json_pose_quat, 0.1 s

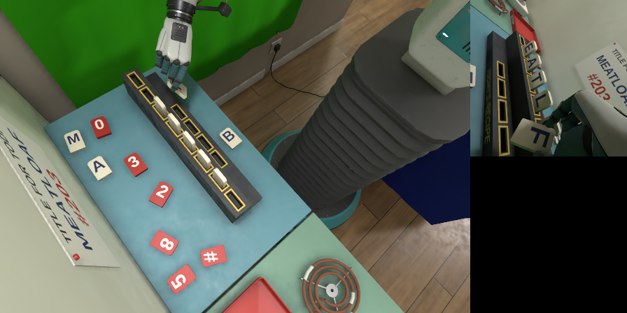R 486 -404 138, 37 3 -93, 56 79 25, 21, tips 16 22 124, 15 72 125, 6 45 63, -10 43 57, -22 41 52. Base. Camera 712 -7 738, -32 -22 -92, -75 65 11
{"arm": {"position": [0.486, -0.404, 0.138], "rotation": [0.174, 0.313, 0.930, 0.075], "gripper": 0.021, "thumb": [0.016, 0.022, 0.124], "index": [0.015, 0.072, 0.125], "middle": [0.006, 0.045, 0.063], "ring": [-0.010, 0.043, 0.057], "little": [-0.022, 0.041, 0.052]}, "base": [0.000, 0.000, 0.000]}

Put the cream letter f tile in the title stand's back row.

{"arm": {"position": [0.498, -0.423, 0.149], "rotation": [0.251, 0.225, 0.940, 0.057], "gripper": 0.007, "thumb": [0.016, 0.031, 0.123], "index": [0.016, 0.063, 0.124], "ring": [-0.010, 0.043, 0.056], "little": [-0.022, 0.041, 0.051]}}
